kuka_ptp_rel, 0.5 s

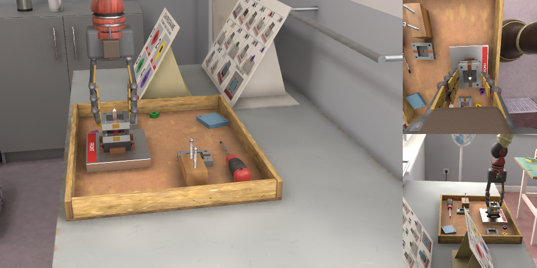R joints -22 25 37 98 0 21 104, 491 188 103, -1 0 -100, -99 -14 1, 55. Torso joints 352. Base. Camera 616 -842 494, 5 92 -40, 100 -5 0

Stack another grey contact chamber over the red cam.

PTP_REL {A1 0.00, A2 1.36, A3 0.45, A4 -0.83, A5 0.01, A6 -0.97, A7 -0.02}
GRIP(47.0)
